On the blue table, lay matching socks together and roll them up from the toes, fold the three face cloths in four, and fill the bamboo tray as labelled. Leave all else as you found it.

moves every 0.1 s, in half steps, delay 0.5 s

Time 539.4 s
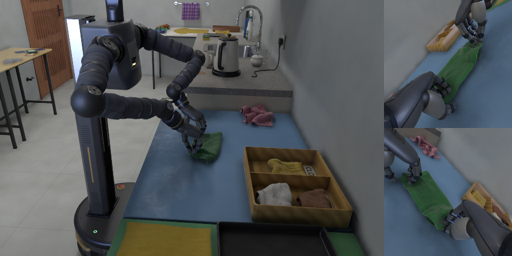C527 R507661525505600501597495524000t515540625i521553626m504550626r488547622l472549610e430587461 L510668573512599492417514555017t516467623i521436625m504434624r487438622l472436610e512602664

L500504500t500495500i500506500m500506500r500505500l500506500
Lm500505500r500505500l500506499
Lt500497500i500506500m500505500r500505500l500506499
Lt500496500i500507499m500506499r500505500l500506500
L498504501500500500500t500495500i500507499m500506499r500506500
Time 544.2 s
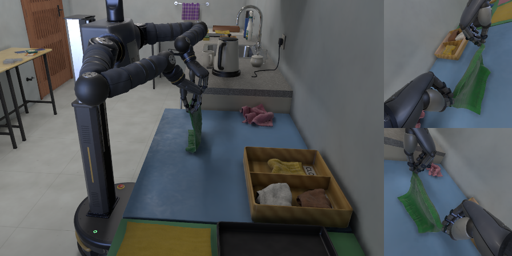C527 R504616535499600500593501536000t515540625i521553626m504550626r488547622l472549610e436576460 L512616587499600501422499562000t516461625i520447626m504446626r487453622l472451610e514564681

R501484502 L499484503
R500494500
hold
L500500500
hold
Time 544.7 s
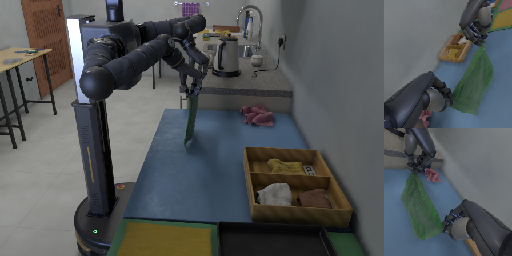C527 R504604538499600500593500536000t515540625i521553626m504550626r488547622l472549610e440573461 L511604589499600500422499562000t516461625i520447626m504446626r487453622l472451610e512557684

R500500500499498498500
hold
R500500500500500500500
hold
hold
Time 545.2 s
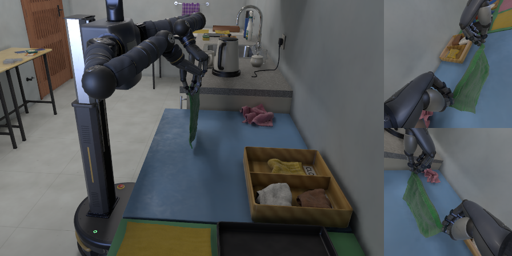C527 R504603538499600500593500536000t515540625i521553626m504550626r488547622l472549610e440572461 L511603589499600500422499562000t516461625i520447626m504446626r487453622l472451610e512556684

hold
hold
hold
hold
hold
